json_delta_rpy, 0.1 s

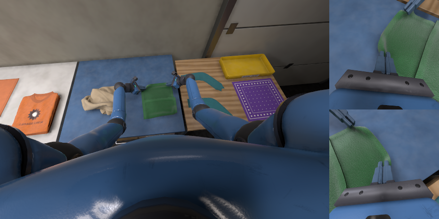R 656 -96 836, 35 65 -68, 91 -39 10, 5. L 636 115 837, 36 -64 -68, -91 -40 -10, 5. Base. Head -6 67. Camera 90 -6 1635, 38 -4 -92, -11 -99 0

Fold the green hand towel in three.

{"right": {"position": {"x": -4.7, "y": -0.9, "z": 7.9}, "rotation": {"roll": -0.4, "pitch": -2.6, "yaw": 3.1}, "grip": 0.07}, "left": {"position": {"x": -5.1, "y": 0.2, "z": 7.9}, "rotation": {"roll": 0.6, "pitch": -2.7, "yaw": -3.1}, "grip": 0.07}}
